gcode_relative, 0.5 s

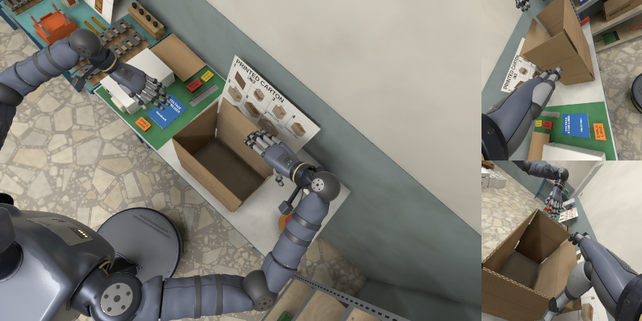R 550 -354 1225, 8 25 -97, 30 92 26, 96, tips 15 -37 106, 21 130 107, 4 130 108, -13 131 104, -30 124 85. L 552 117 1144, -1 3 -100, -20 98 4, 29, tips 56 -104 74, 27 -143 97, 5 -153 102, -17 -145 97, -40 -123 85. Base. Camera 284 -319 1969, 30 3 -95, 49 -86 13

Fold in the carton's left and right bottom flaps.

T1 G91 G1 X2.6 Y-1.3 Z-29.4 A0.0 B0.0 C0.5 S96.0
T2 G91 G1 X0.6 Y-49.2 Z-4.4 A-0.1 B0.1 C-2.6 S28.7
